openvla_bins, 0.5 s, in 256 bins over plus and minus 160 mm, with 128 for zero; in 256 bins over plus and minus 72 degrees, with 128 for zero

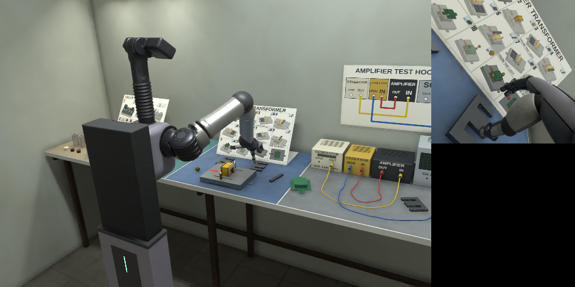R 212 62 1810, 24 78 58, 41 -62 67, 68, tips 13 -1 104, 20 79 106, 5 80 105, -9 34 56. Base. Camera 766, -6 -94 -35

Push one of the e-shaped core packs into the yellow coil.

138 139 143 105 125 143 218 128 128 128 128 128 128 128 128 128 128 128 128 128 128 128
